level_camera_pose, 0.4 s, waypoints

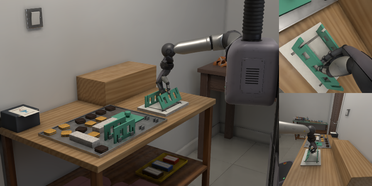R 129 541 1734, 41 85 -33, -73 52 45, 0, tips 13 34 104, 19 47 104, 2 46 102, -11 57 102. Base. Camera 1421, 0 30 95, 100 1 0
R532635684541585467427552545000t500500500i500500500m500500500r500500500 B500500500

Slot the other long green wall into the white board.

R532639684540585466427552544000t502525488i498488495m502491495
